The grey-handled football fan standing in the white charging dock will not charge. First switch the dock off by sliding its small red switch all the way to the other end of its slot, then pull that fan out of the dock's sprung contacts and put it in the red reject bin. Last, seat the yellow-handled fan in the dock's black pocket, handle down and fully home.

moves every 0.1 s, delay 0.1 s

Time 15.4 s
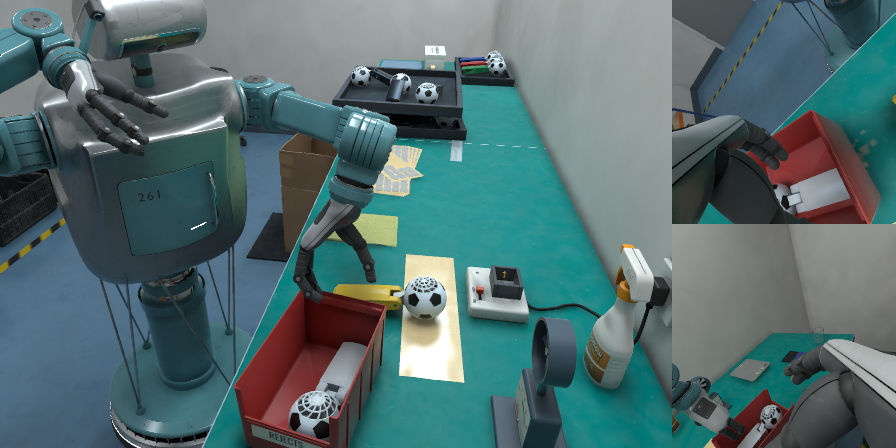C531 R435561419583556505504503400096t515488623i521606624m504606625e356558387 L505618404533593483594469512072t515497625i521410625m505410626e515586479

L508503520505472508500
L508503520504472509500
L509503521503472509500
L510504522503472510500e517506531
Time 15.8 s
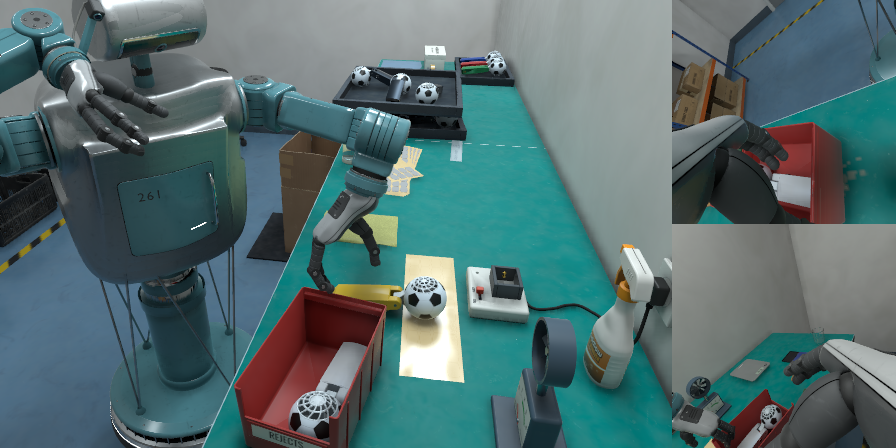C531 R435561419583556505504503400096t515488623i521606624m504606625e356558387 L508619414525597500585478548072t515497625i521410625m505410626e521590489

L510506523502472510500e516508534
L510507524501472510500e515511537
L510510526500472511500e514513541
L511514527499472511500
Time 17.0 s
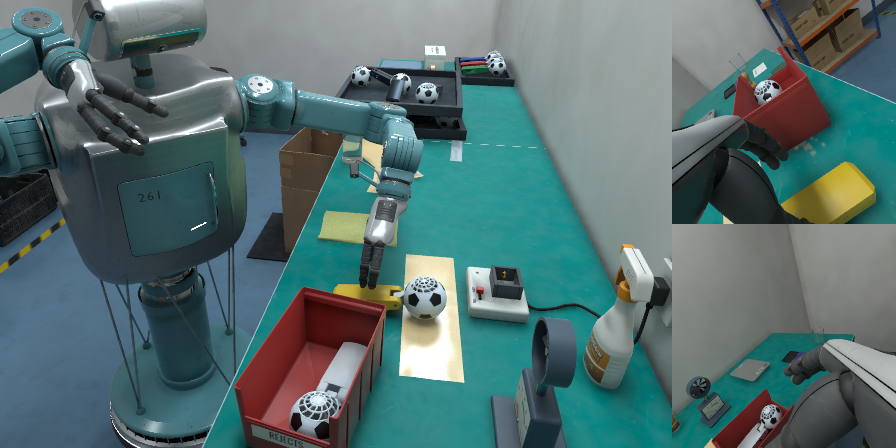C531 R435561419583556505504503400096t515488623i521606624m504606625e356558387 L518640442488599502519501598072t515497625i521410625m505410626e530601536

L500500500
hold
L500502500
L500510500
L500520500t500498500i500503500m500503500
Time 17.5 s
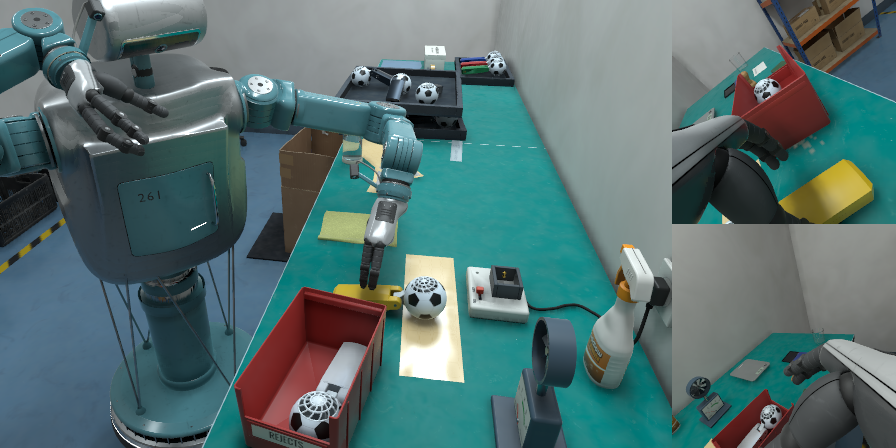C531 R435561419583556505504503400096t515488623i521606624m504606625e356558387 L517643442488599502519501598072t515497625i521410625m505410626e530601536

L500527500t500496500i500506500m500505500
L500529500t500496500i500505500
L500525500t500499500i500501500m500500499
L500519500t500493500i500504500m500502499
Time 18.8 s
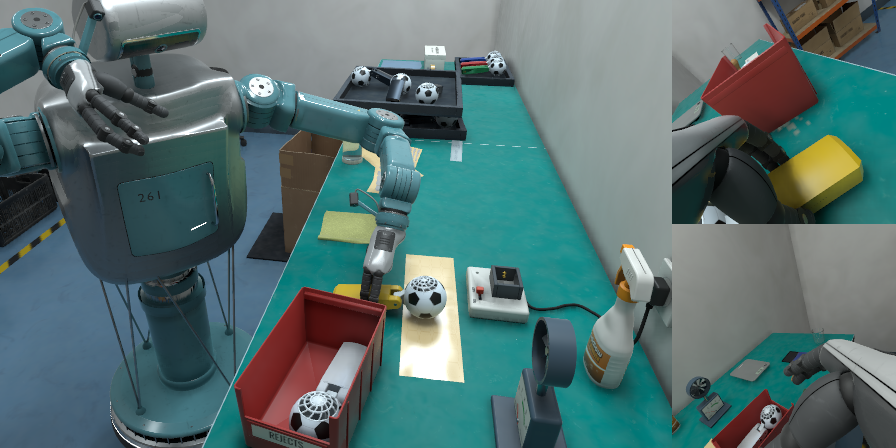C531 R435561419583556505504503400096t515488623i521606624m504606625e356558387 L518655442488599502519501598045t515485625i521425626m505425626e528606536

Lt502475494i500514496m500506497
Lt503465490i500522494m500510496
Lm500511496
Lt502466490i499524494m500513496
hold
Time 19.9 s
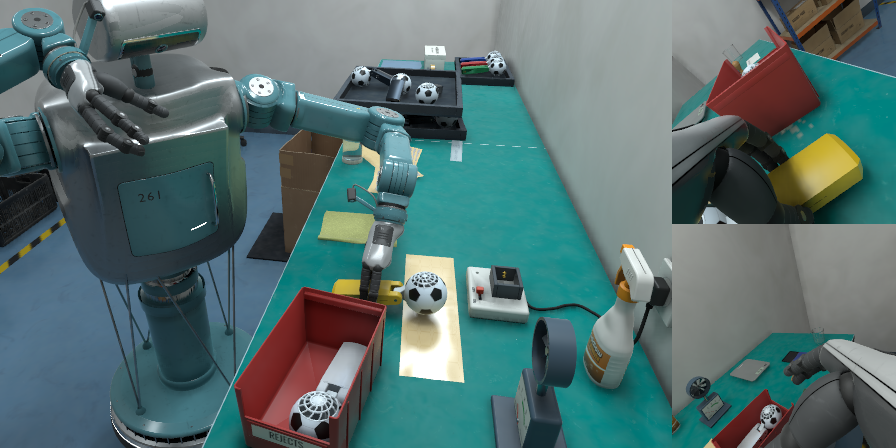C531 R435561419583556505504503400096t515488623i521606624m504606625e356558387 L518649442495600501518500598043t515483624i521425625m504425625e529601537

L527461505496500475500
L536467506495500471500
L541472507495500470500
L542475507495499470500
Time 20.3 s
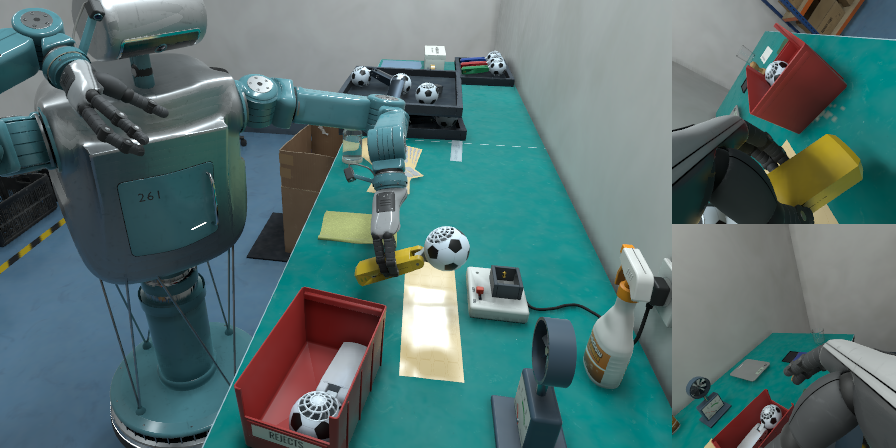C531 R435561419583556505504503400096t515488623i521606624m504606625e356558387 L532634444532595494519500598043t515483624i521425625m504425625e530596542

L542478506494499470500
L543482507494500470500
L545487507495500470500
L547491507495500470500
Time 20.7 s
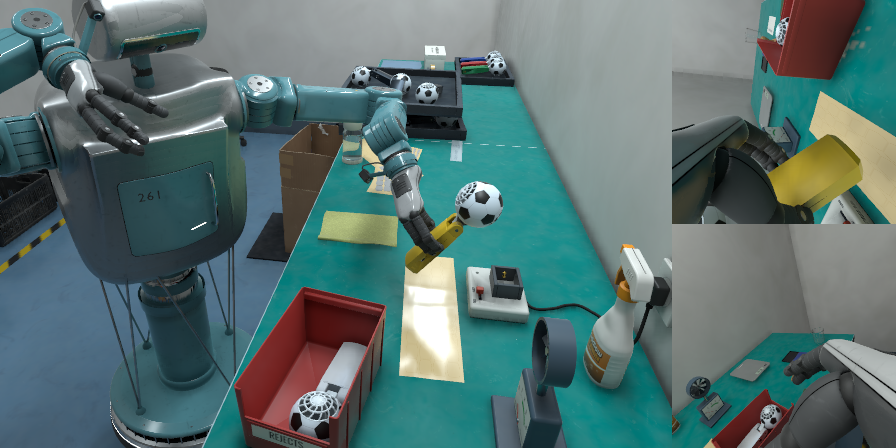C531 R435561419583556505504503400096t515488623i521606624m504606625e356558387 L552624447569572487518500598043t515483624i521425625m504425625e528594548

L549497506495499470500
L549503505495499472500
L544510501496500478500
L537515498498500485500
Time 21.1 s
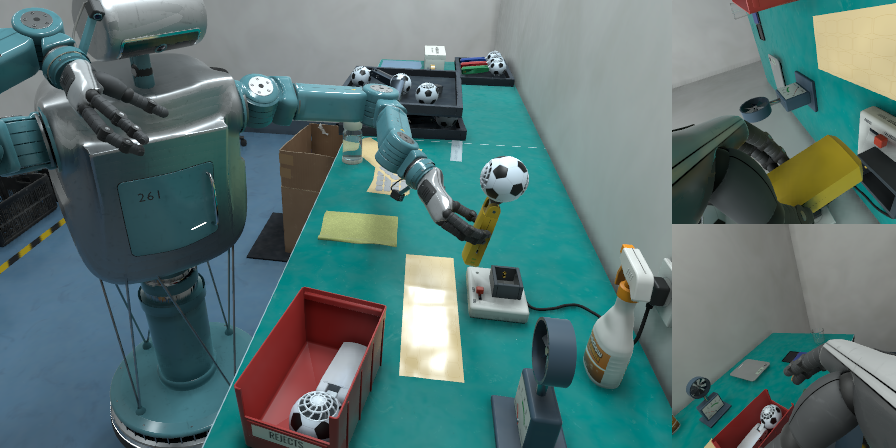C531 R435561419583556505504503400096t515488623i521606624m504606625e356558387 L573622449592537484517500599043t515483624i521425625m504425625e527596551

L527516497499500491500
L517512498499500495500
L508507499
L503502499500500499500
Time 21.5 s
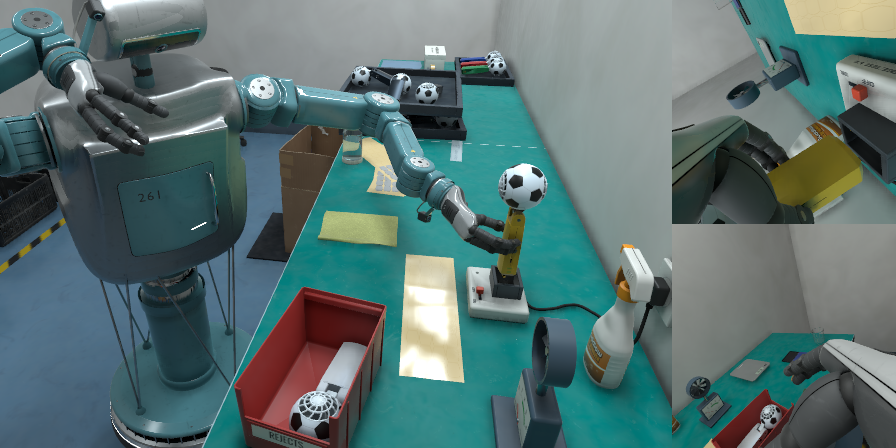C531 R435561419583556505504503400096t515488623i521606624m504606625e356558387 L584628448595525484517500599043t515483624i521425625m504425625e527600549

hold
hold
hold
L500502500
L500504500500500501500
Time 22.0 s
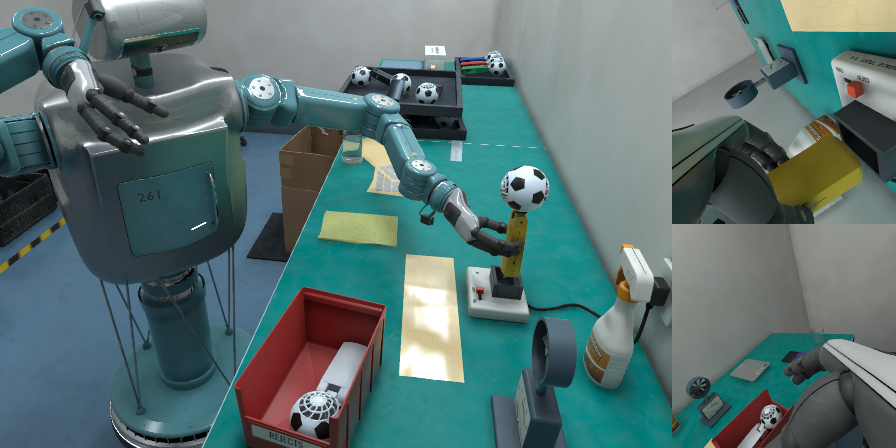C531 R435561419583556505504503400096t515488623i521606624m504606625e356558387 L584628448595525484517500599043t515483624i521425625m504425625e527601548

L500506500500501501500
L500506500
L500505500
L500505500
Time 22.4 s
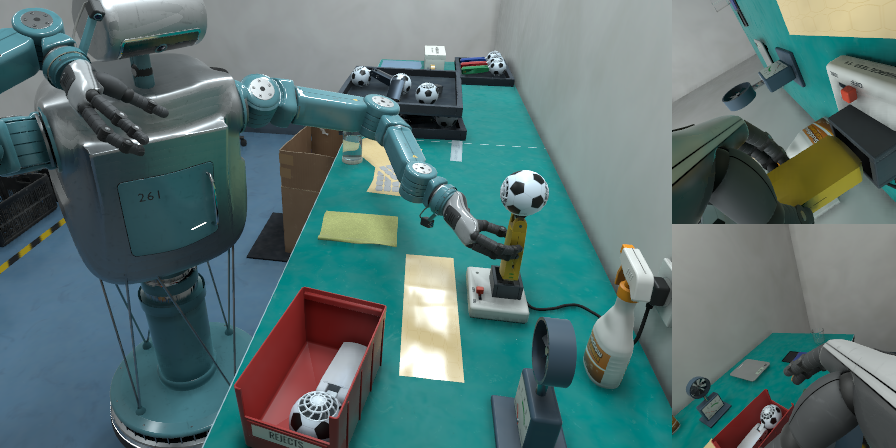C531 R435561419583556505504503400096t515488623i521606624m504606625e356558387 L584630447595526483518500598043t515483624i521425625m504425625e527602548

L500505500e501499498
L500506500
L500505500
L500507500
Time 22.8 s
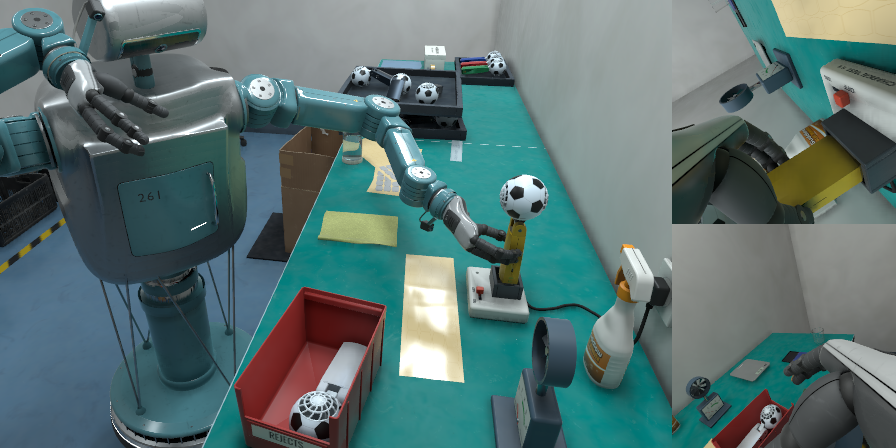C531 R435561419583556505504503400096t515488623i521606624m504606625e356558387 L584632447595525483518500598043t515483624i521425625m504425625e527602548

L500506500
L500505500
L500505500
L500506500
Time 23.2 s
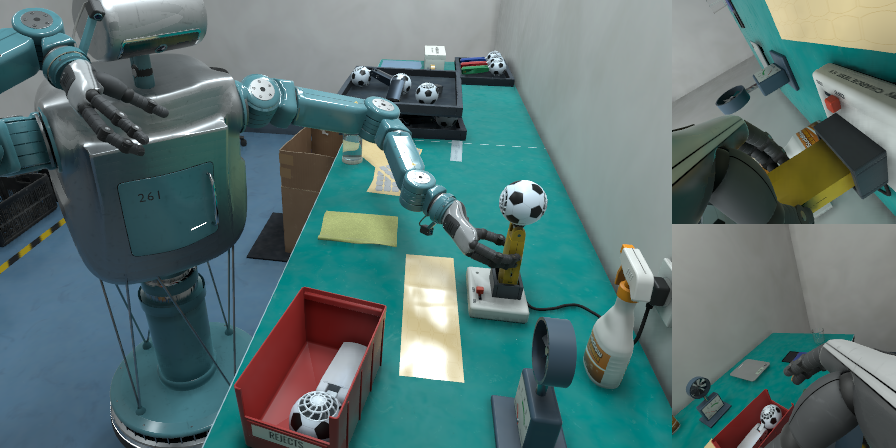C531 R435561419583556505504503400096t515488623i521606624m504606625e356558387 L584635447595526483518500598043t515483624i521425625m504425625e527603547

L500506500
L500505500
L500505500
L500505500
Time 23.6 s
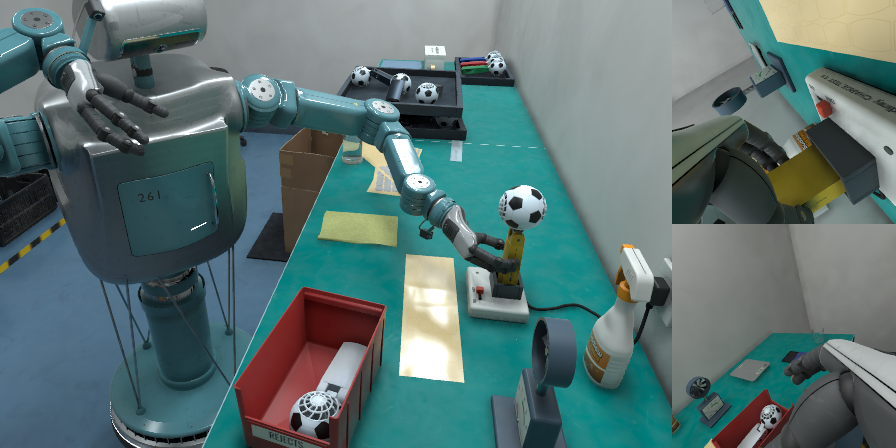C531 R435561419583556505504503400096t515488623i521606624m504606625e356558387 L584638447595526483518500598043t515483624i521425625m504425625e527604547

L500506500
L500506500
L499507500
L500500500
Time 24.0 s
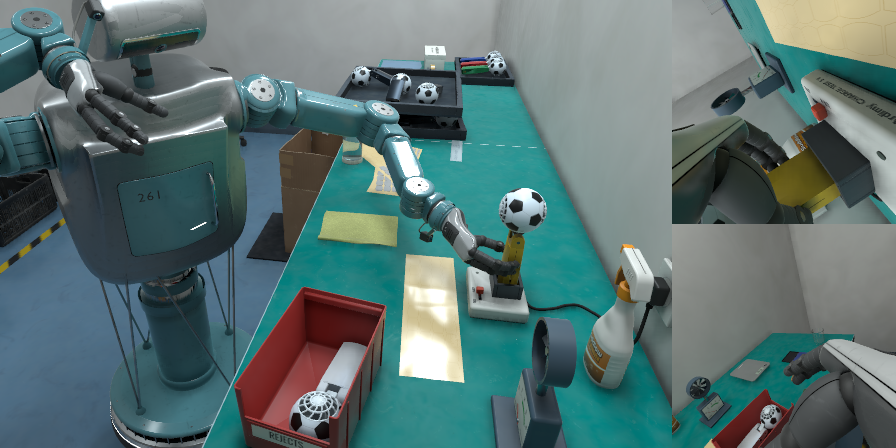C531 R435561419583556505504503400096t515488623i521606624m504606625e356558387 L584639447595525483518500598043t514483624i520425625m504425625e526605547

L500499500
hold
hold
hold
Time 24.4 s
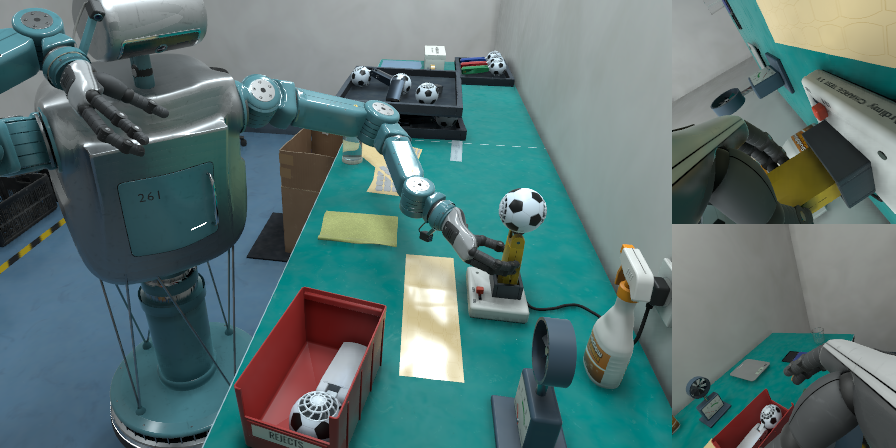C531 R435561419583556505504503400096t515488623i521606624m504606625e356558387 L584638447595526483518500598043t514483624i521425625m504425625e526605547

hold
Lt502482497i500512498m500506499
Lt501500500i500501500m500501500
Lt500501500i500499500m500499500
Lt500501500i500498500m500498500
Lt500501500i500498500m500498500
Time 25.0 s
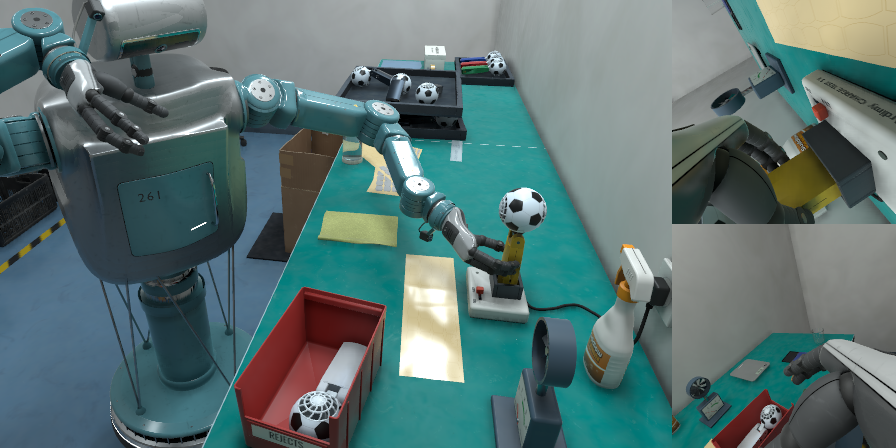C531 R435561419583556505504503400096t515488623i521606624m504606625e356558387 L584638447595526483518500598048t515486625i521423625m504422625e527605547

Lt500502500i500498500m500497500
Lt500507500i500493500m500493500
Lt500505500i500494500m500495500
Lt500502500i500497500
hold
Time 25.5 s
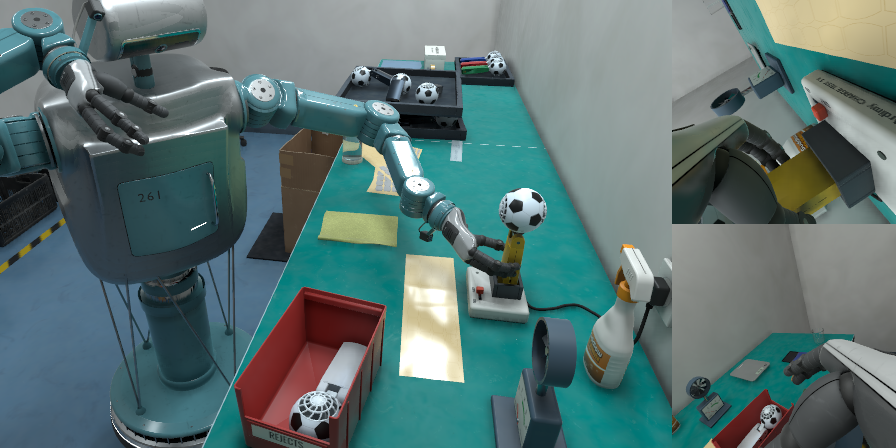C531 R435561419583556505504503400096t515488623i521606624m504606625e356558387 L584638447595526483518500598059t514491625i521417625m504417625e526605547

L494499501t501505500i500495500m500495500
L484496503500500501500t501507500i500493500m500493500
L472488505500500503500
L462479507501500507500
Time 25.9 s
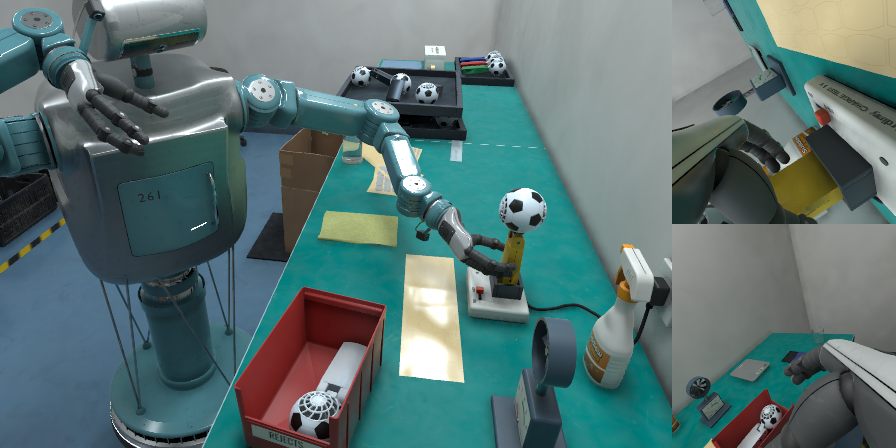C531 R435561419583556505504503400096t515488623i521606624m504606625e356558387 L580637448595527483518500598068t515495625i521412625m504412625e526603549

L459473507502500511500
L462472507503500514500
L469475505503500513500
L478482504502500509500
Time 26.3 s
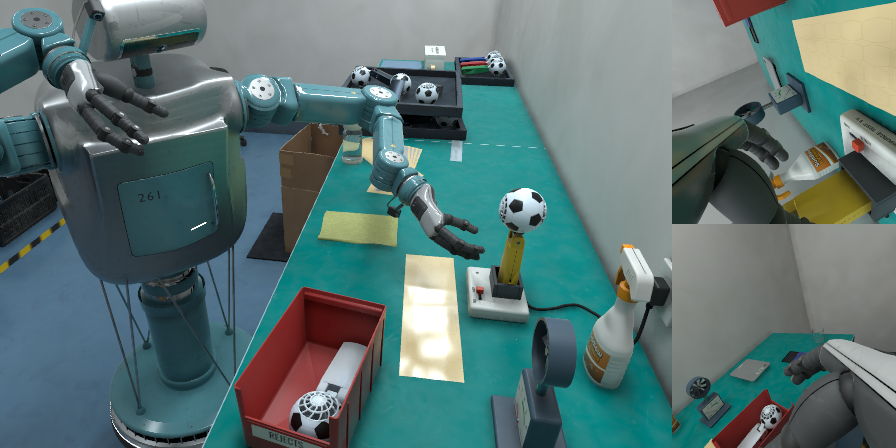C531 R435561419583556505504503400096t515488623i521606624m504606625e356558387 L563627451589542484518500598072t515497625i521410625m504410625e526595554

L487489502501500506500
hold
hold
hold
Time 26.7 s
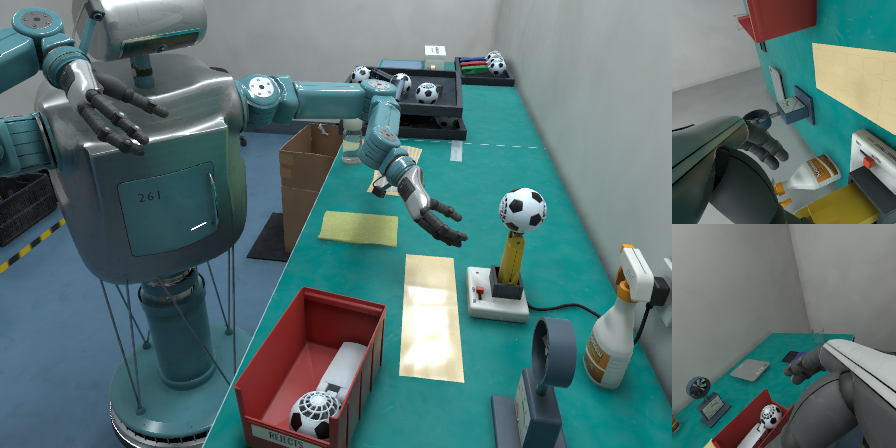C531 R435561419583556505504503400096t515488623i521606624m504606625e356558387 L558623452586549484518500598072t515497625i521410625m504410625e526593555

L500500500
hold
hold
hold
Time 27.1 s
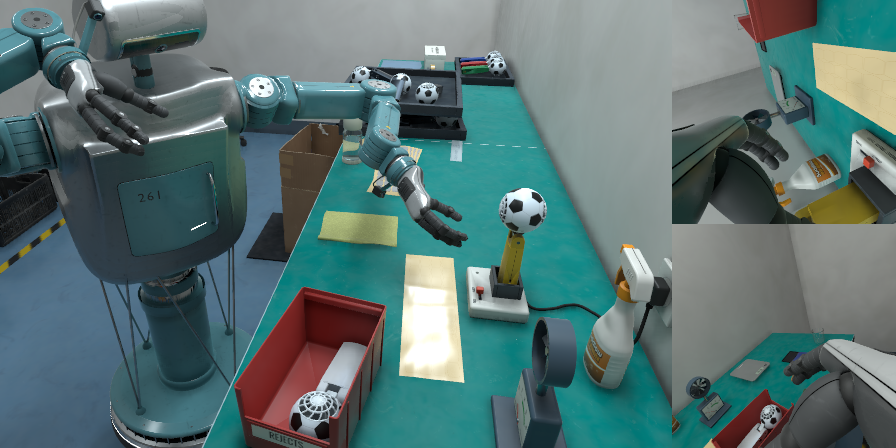C531 R435561419583556505504503400096t515488623i521606624m504606625e356558387 L558623452586548484518500598072t515497625i521410625m504410625e526593555

hold
hold
hold
hold
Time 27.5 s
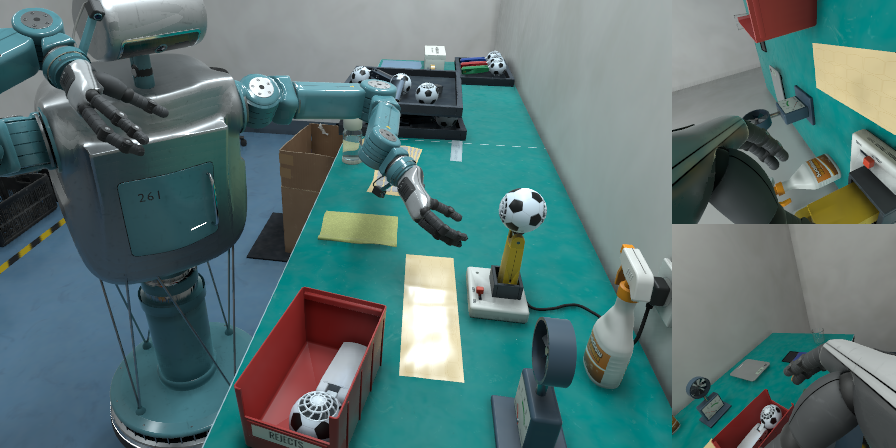C531 R435561419583556505504503400096t515488623i521606624m504606625e356558387 L558623452586548484518500598072t515497625i521410625m504410625e526593555

done
